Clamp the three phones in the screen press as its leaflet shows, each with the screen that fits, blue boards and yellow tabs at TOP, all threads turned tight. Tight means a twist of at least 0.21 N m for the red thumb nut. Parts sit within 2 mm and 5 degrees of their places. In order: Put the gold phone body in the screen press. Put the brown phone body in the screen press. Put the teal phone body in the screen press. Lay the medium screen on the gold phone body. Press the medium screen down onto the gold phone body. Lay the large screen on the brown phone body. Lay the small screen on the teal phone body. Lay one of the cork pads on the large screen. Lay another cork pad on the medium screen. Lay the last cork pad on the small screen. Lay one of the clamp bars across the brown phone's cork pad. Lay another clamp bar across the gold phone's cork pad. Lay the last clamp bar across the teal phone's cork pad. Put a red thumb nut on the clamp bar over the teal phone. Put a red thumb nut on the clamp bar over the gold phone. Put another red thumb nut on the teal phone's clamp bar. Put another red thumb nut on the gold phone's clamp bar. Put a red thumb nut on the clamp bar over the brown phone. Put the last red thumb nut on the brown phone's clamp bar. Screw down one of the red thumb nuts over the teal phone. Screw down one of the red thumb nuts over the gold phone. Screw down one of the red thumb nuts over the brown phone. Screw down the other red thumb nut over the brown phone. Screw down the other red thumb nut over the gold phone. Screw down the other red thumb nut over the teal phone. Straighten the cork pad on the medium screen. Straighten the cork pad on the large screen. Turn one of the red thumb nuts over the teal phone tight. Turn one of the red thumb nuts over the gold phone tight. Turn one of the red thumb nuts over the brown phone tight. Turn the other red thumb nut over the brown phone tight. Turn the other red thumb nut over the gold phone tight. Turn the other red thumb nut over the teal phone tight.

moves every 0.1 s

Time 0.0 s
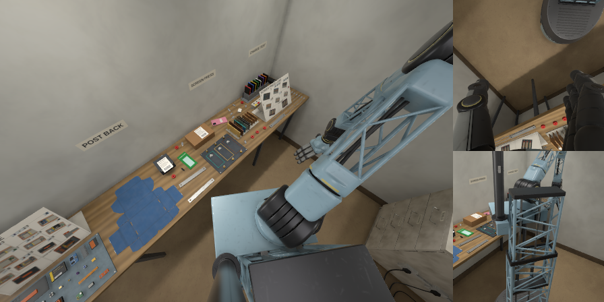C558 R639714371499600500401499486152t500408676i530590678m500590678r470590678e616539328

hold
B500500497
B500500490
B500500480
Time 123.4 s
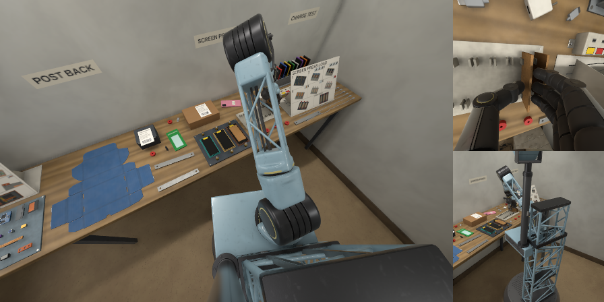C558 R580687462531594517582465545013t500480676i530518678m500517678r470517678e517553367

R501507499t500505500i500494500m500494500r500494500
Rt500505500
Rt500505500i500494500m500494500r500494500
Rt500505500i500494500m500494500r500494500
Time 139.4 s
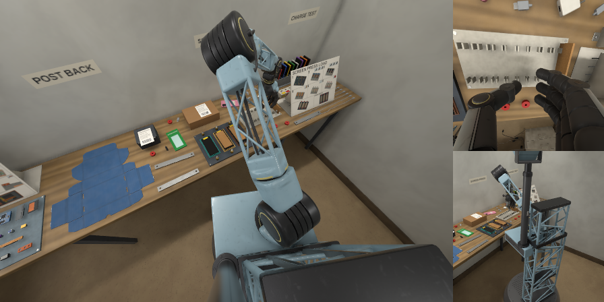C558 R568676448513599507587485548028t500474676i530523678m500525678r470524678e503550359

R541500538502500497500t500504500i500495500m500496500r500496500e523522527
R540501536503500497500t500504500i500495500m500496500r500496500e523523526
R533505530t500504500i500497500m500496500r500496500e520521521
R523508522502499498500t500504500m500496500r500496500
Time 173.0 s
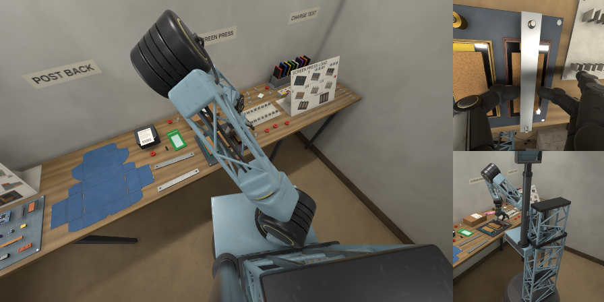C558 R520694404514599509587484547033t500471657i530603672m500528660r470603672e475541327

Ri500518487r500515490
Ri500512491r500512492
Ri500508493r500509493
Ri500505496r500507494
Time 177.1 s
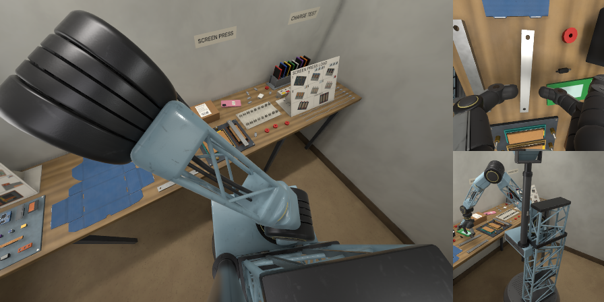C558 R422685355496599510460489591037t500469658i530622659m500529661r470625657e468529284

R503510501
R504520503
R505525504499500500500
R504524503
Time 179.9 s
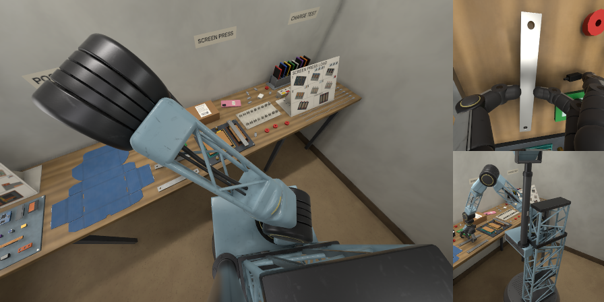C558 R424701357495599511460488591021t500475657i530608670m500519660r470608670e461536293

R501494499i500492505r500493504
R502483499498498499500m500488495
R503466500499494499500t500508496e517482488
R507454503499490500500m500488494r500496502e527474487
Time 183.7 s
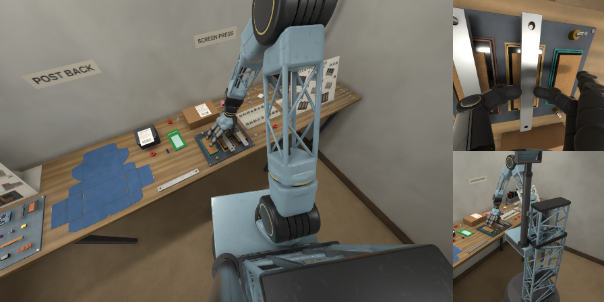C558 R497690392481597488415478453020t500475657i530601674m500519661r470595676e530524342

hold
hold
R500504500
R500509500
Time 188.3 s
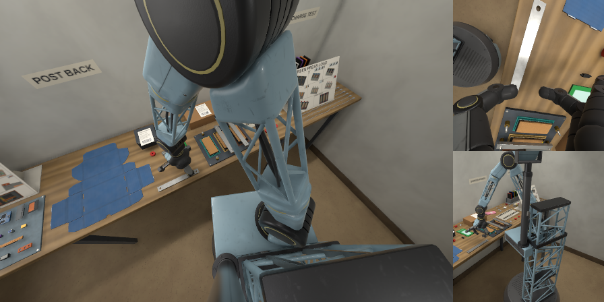C558 R443680334491599508433487573037t500469658i530625657m500529660r470623659e499512295

R476505474499517499500e480506486
R478511477500515499500e475509486
R485511484500511499500
R493505493
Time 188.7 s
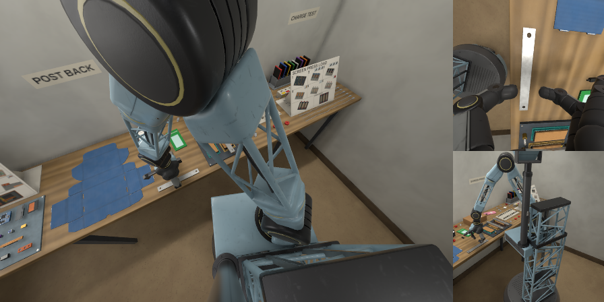C558 R434684324495599509451489586037t500469658i530625657m500529660r470623659e490515289

hold
R501500500
hold
hold
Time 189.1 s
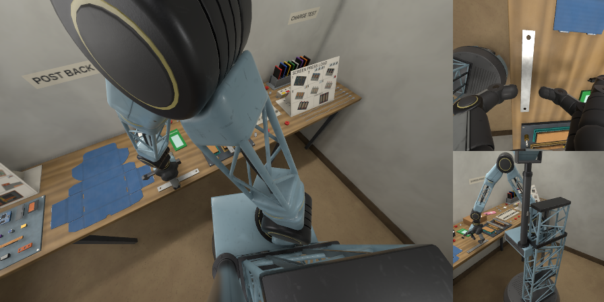C558 R434684324495599509451489587037t500469658i530625657m500529660r470623659e489515289

hold
R502510502
R503521503
R504526504
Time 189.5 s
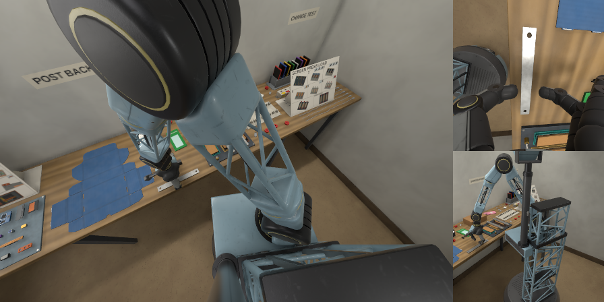C558 R434689325495599509451489587037t500469658i530625657m500529660r470623659e486517291

R504525503
R503521502
R501518501
R501515500
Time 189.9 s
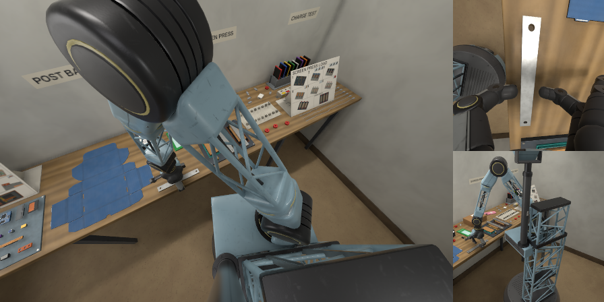C558 R435699325495599509451489587037t500469658i530625657m500529660r470623659e478523295

R500512500
R500507500
Rt500501501m500498500r500502498
Rt500505501m500495500
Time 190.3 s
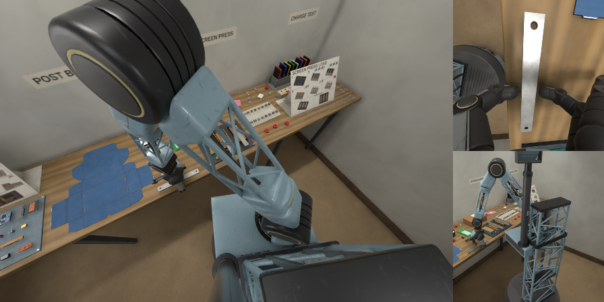C558 R435701325495599509451490587036t500469656i530625657m500529660r470623659e476525296

Rt500508502m500492500
hold
Rt500501501i500499501m500496498r500501499
Rt500503498i500496504m500490494r500498501
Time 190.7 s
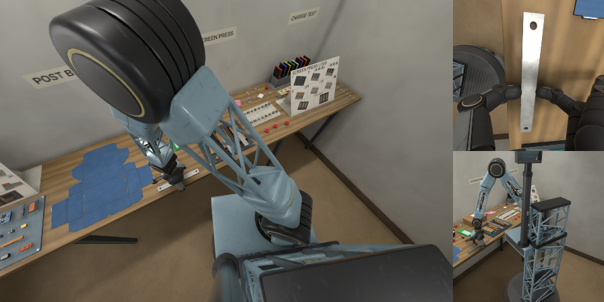C558 R435701325495599509451490587024t500476657i530624657m500523660r470622660e476525296

Rt500507496i500492507m500483490r500495504
R500502501t500508496i500491507r500493506
Rt500511496i500492506m500483493r500494504
Ri500492506r500495503
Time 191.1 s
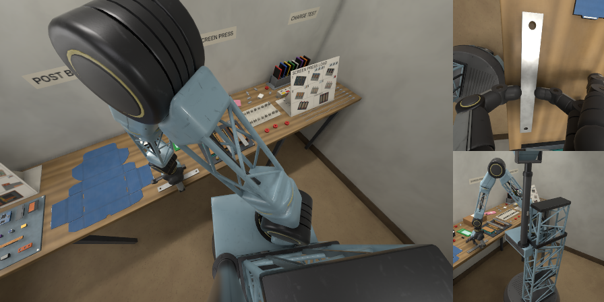C558 R435701325495599509451490587022t500476656i530615665m500521657r470613667e476525296

Rt500512496i500492505r500496503
Ri500492505r500493505
hold
Ri500493504m500482492r500499500
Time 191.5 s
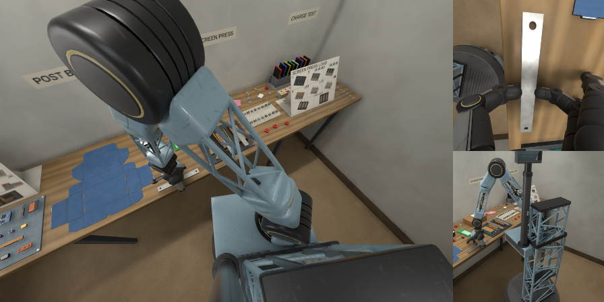C558 R435701325494599509451489587021t500476656i530606671m500521658r470606672e476525296

hold
R500501500t500511495i500494503r500503498
R501492500
R501480501500498500500i500496502m500482492
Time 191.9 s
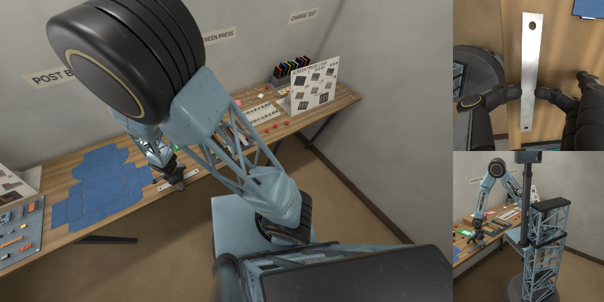C558 R435700325494599509451489587021t500476657i530600674m500520659r470604673e477524295

R502464502500494500500t500513494i500496502m500481491
R505454506500489500500t500512494m500482492
R512463515500483500500t500511494m500483492e540480505
R519479524500478499500t500510495i500498500m500484492e530489513
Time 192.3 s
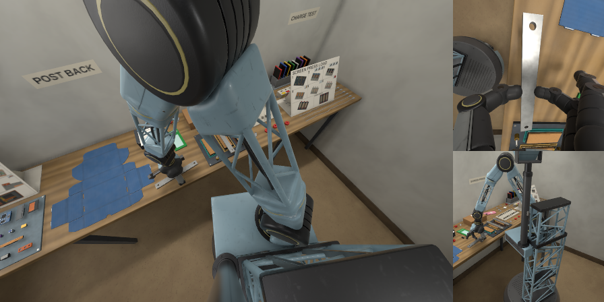C558 R437684329493599509438489577020t500477657i530596676m500520661r470605672e493514295

R521489529499477499500t500509495m500485492e523494517
R521493530499477500500i500499500m500486493e518497517
R522497529500478500500t500508496m500487494e514499517
R522500529500478500500m500488494e512500518
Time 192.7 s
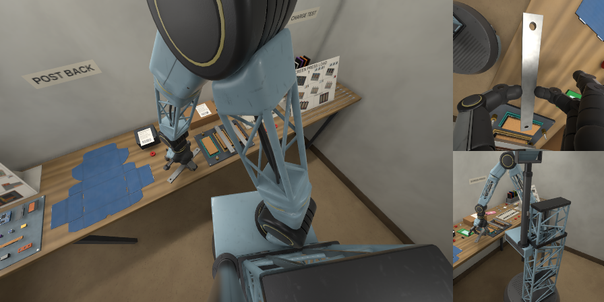C558 R447681341491599505415489552020t500477657i530595676m500520661r470605672e501513302

R522500529500478500500e511501517
R522500530501478499500t500507496m500489494e511502517
R521500529501478499500e510502516
R522500530500478500500e508503515
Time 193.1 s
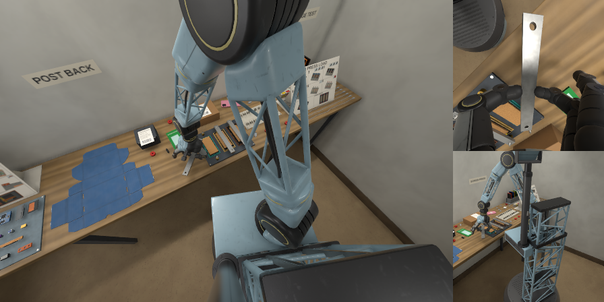C558 R456681354490599502403490520020t500477657i530595676m500521661r470605672e507513310

R523499530500477500500e510503517
R523499531500476500500e514504521
R524500532500476500500
R524501533501475500500
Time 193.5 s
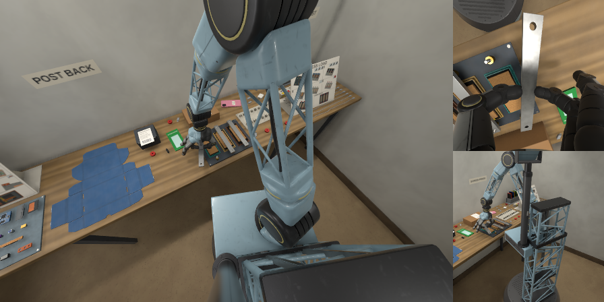C558 R466681367489599498402489485020t500477657i530595676m500521661r470605672e513515319

R524503532501475499500
R520511527500479499500
R514518520500484500500
R507513511
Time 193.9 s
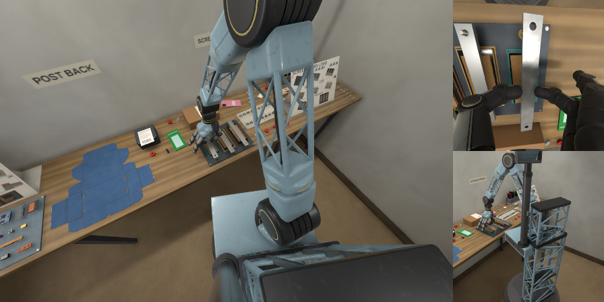C558 R475686379491599495412489454020t500477657i530595676m500521661r470605672e518520331

R503504503501498500500
hold
R500499500
R500499501500500500500
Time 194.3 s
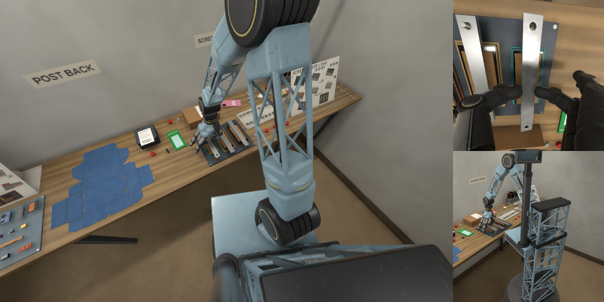C558 R475687380491599495413490452020t500477657i530595676m500521661r470605672e518520332

hold
hold
R500502500497500504500
R500504501494499508500
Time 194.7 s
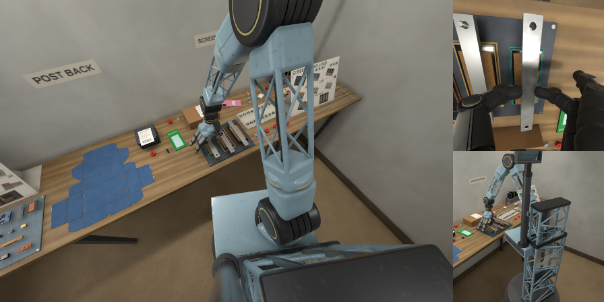C558 R475688380487599492413485452020t500477657i530595676m500521661r470605672e520521334

R502505502495499507500
R500505501497500505500
R499505500498500503500
R501505501
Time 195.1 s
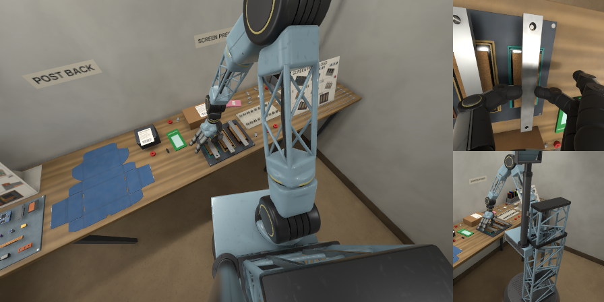C558 R475690380481597488415477453020t500477657i530595676m500521661r470605672e527524340

R501503500
hold
hold
hold
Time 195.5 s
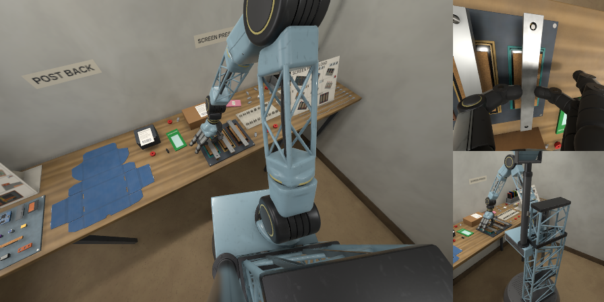C558 R475691380481597488415477453020t500477657i530595676m500521661r470605672e527524341

R500504500
R500509500
R500509500
R500507499t500505497m500491496r500502499
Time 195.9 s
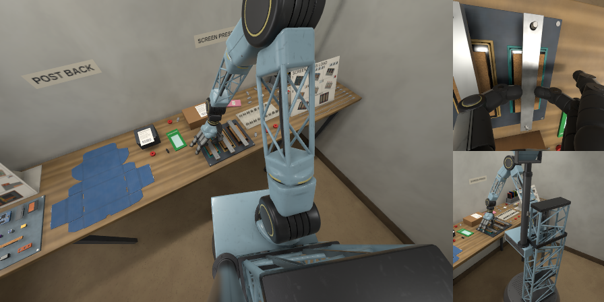C558 R475694380481597488415477453020t500477657i530595676m500521661r470605672e527526343

Rt500502499m500497499r500501500
Rt500499501m500499500
Rm500501500
Rt500498501
Rt500498500m500502500
R500501500t500495501i500502499m500504500r500502499
Rt500491501i500511494m500508500r500508495
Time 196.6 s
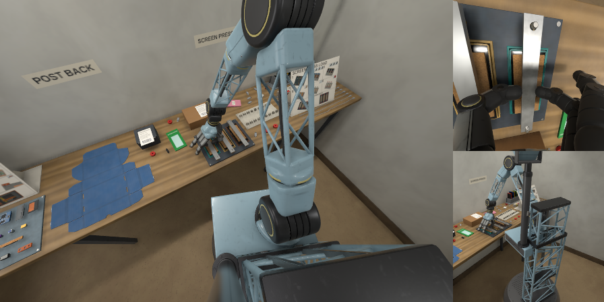C558 R475694380481597488415477453024t500476656i530595676m500523661r470605672e526526344

Rt500490502i500520489m500506499r500512491
Rt500491502i500520488m500503499r500509493
Rt500492503i500517488r500513489
Ri500511491m500499500r500513490
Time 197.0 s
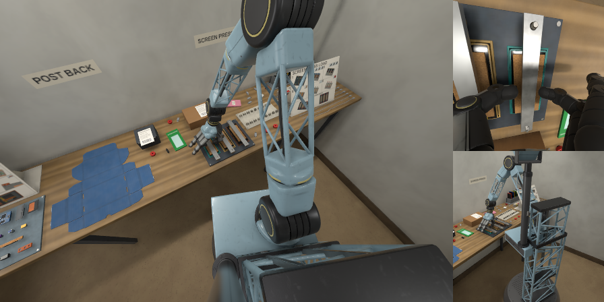C558 R475694380481597488415477453037t500468657i530616664m500528660r470612667e526526344

Ri500508494
Rr500508493
Rt500498503
hold
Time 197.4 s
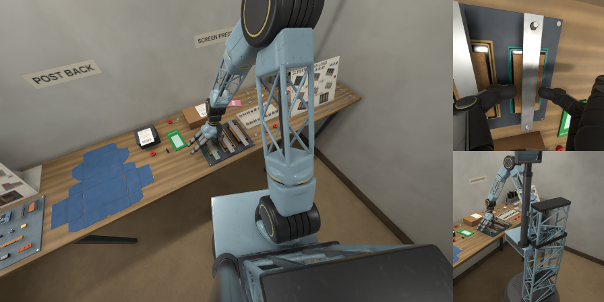C558 R475694380481597488415478453037t500467657i530625657m500528660r470624658e526526344

Rt500499503
Rt500500502
Rt500500502i500500499
hold
Rt500500502i500501499
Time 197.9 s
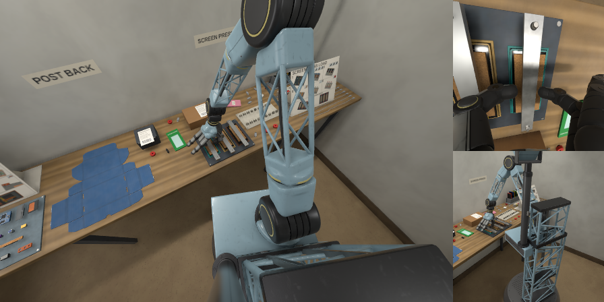C558 R475694380481597488415478453036t500468658i530621661m500528660r470625657e526526343

R500501500i500503497
R499489500t500500502i500503497
R497476499500501501500i500505496m500501500
R484471496502503501500t500501499
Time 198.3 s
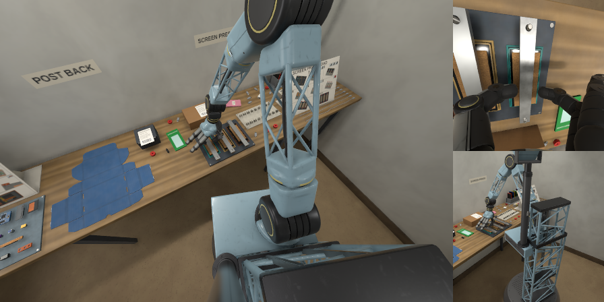C558 R474687380480597489414477454036t500468660i530621660m500528660r470625657e527523340

R467476493504505500500i500505496
R453486491505506500500t500501498
R447495490506507500500t500499499m500501500e472499487
R446499490506508500500t500499499e473503493
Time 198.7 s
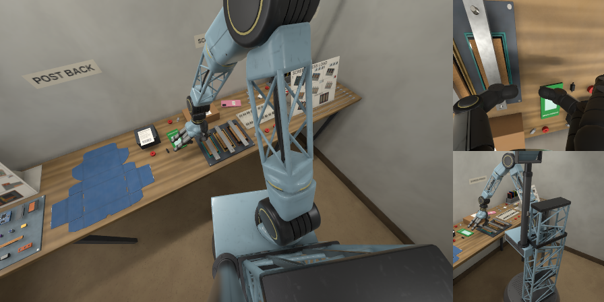C558 R453682377480598499410481461037t500469658i530625657m500529660r470625657e518520331

R445500490506507501500m500501500e472505493
R443499489507507501500t500499500m500501500e469505490
R444500489507507501500e465506488
R444500489507507501500t500499500m500501500e463508486
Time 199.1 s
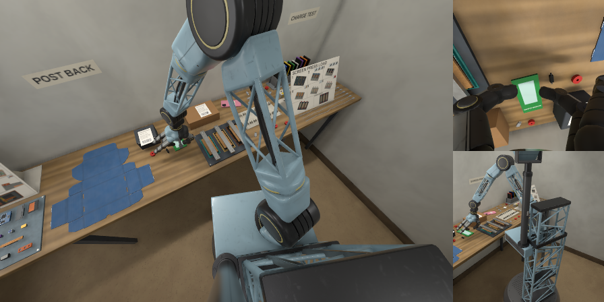C558 R429682372480597510406484469038t500468658i530625657m500530660r470625657e504522327

R445500490506507501500e463509484
R445499489506507500500t500499500m500501500e462511483
R445499490507507500500e463512484
R446501490507507501500t500498500m500502500e464514486
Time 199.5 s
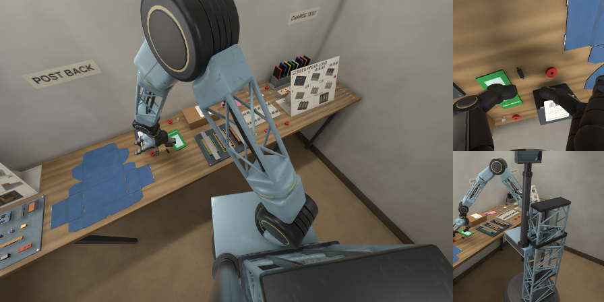C558 R405682368482596520403486478040t500467658i530625657m500531660r470625657e488527321

R449504491507507501500e464516486
R460511493505505501500e465518485
R473519495504503501500e468518486
R487516498
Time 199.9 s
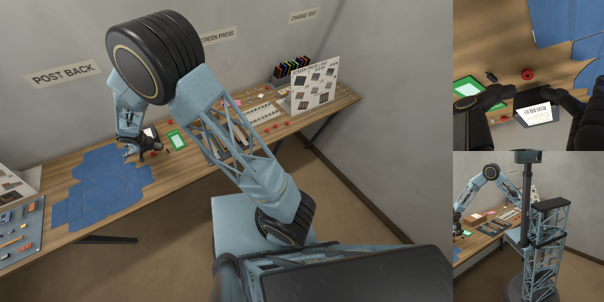C558 R389688365483595527402487484043t500466658i530625657m500532660r470625657e473535316

hold
hold
hold
hold
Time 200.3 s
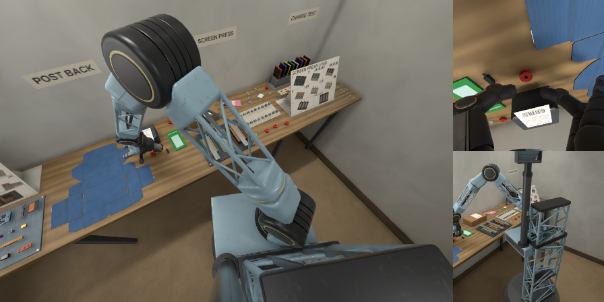C558 R389689365482594528402486484043t500466658i530625657m500532660r470625657e472536315

hold
R501500500500501500500
R500500500
hold
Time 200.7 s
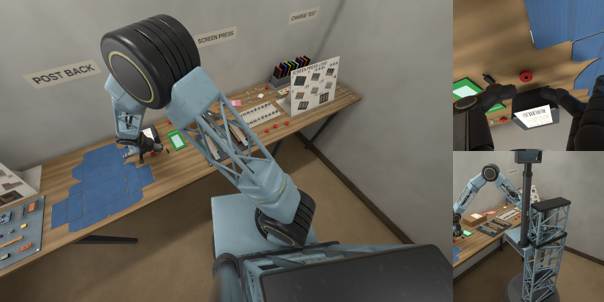C558 R389689365483594528402486485043t500466658i530625657m500532660r470625657e471536315

hold
R500509503
R499518505
R499522504501500500500
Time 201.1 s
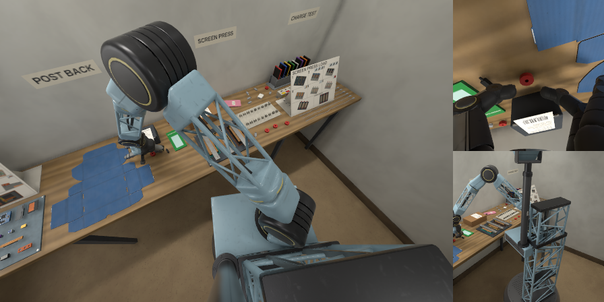C558 R389694366483594528402487485043t500466658i530625657m500532660r470625657e469539316

R499518502
R500516500
R500514501
R500509500
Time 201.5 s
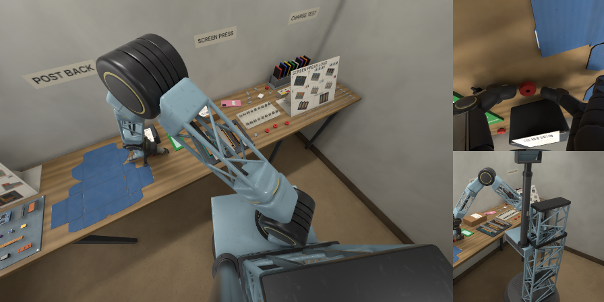C558 R388701367483594529402487485042t500466657i530625657m500532660r470625657e464543315

hold
Rt500505501m500496500
Rt500508501m500493500
Rt500510501m500490500
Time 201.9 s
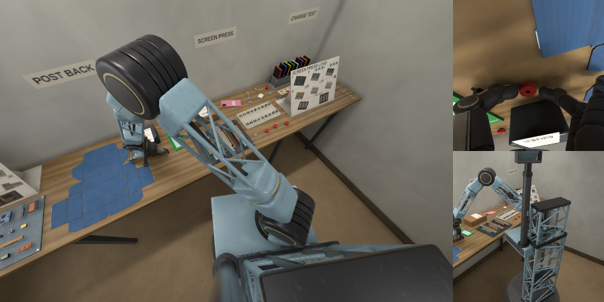C558 R388701367483594529402487485033t500471657i530625657m500528660r470625657e464543315

Rt500500501i500499501m500498499r500499501
Rt500501500i500495504m500496498r500495504
R500501500500500500500t500500499i500493506r500493506
Ri500493506r500493506
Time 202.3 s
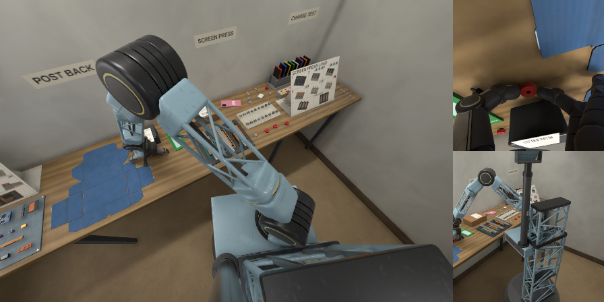C558 R388701367483594529402487485027t500474657i530620661m500524659r470620661e464543315

Rt500502500i500492506m500496499r500492506
Ri500492506r500492506
Ri500492506r500492506
Rt500502500i500492505m500496499r500492505
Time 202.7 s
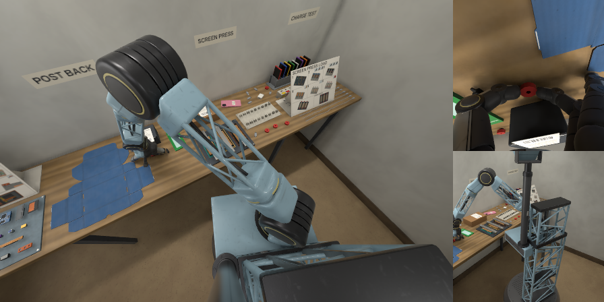C558 R388701367483594529402487485026t500474657i530611668m500524659r470611668e464544315

Rr500495503
Rr500498501
R501495500t500503500i500495503r500497502
R501484500500499500500i500494503r500496502
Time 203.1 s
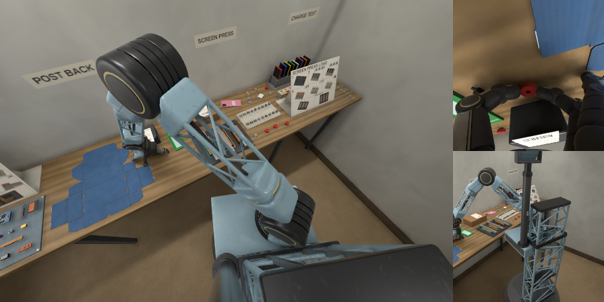C558 R388699367483594529402487485026t500474657i530605671m500524660r470605671e464543315

R501468500500498500500i500495503r500497501
R501455499500497500500t500501499i500499500m500498499r500501499
R505449502500495500500i500504498r500504498
R511449506499492500500i500506497r500505497
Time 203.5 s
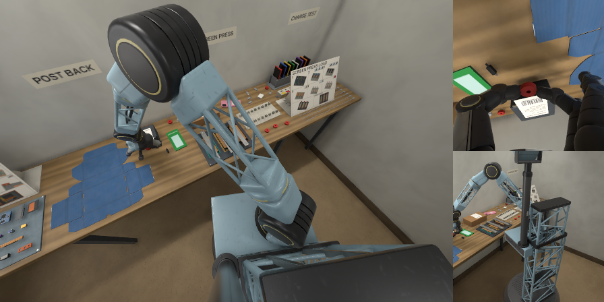C558 R390680367481594528403487478027t500474657i530605671m500524660r470606671e476533316

R523459512499489500500t500502499i500505497m500497499
R536477518499485500500i500501499m500496499r500501499e541480511
R543491521499483500500t500503499i500498501r500498501e537485512
R543498521499484500500i500496502m500495498r500496503e535489516
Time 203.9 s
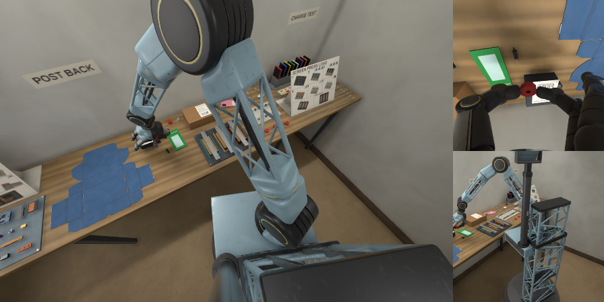C558 R405671375475594522411486457026t500474657i530607670m500524660r470607670e493524320

R542500521499486500500i500495503r500495503e534493518
R540501519499486500500i500495503r500495503e534495519
R538500518499486500500r500497501e534497519
R537500519499487500500r500497501e534498520
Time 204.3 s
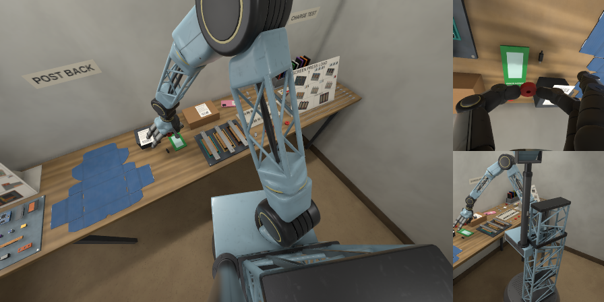C558 R420670382471594517420486441026t500474657i530602673m500524660r470602673e508521328

R537501519499487500500e534500520
R537500519499486501500e534501518
R539500518499486500500e534502517
R541500520499485500500e534503517
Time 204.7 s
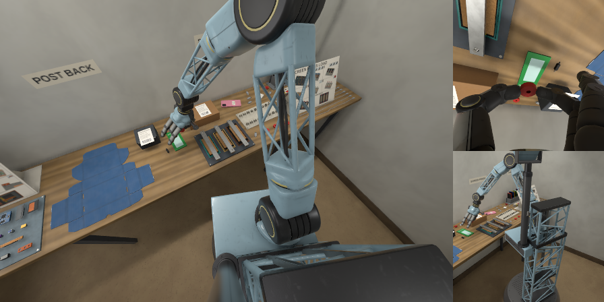C558 R438670391467594509436485425026t500474657i530601673m500524660r470600674e523521335

R543501521499484500500e532504516
R544502522499483501500e529505514
R544504522499483501500e527507514
R537515519499486500500
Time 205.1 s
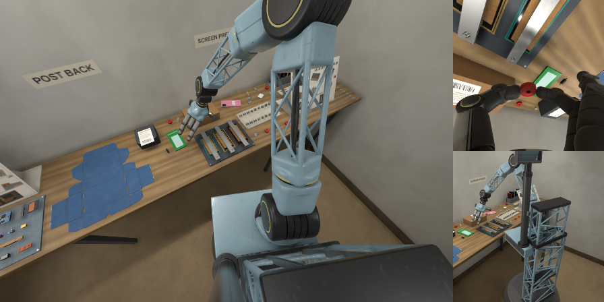C558 R457672400465594499457483411026t500474657i530601673m500523660r470600674e536523342

R528528514499489500500
R516534508499493500500
R507532503500497499500
R501520501
